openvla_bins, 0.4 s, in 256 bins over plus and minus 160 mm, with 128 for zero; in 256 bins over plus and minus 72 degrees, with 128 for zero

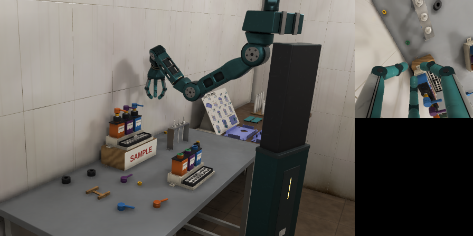R -116 -117 1901, -6 96 27, 9 28 -96, 31, tips 0 -24 153, 21 12 153, -20 12 152. Base. Camera 702, 6 -96 -28

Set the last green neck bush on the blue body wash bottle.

128 178 173 129 111 124 54 128 128 128 128 128 128 128 128 128 128 128 128
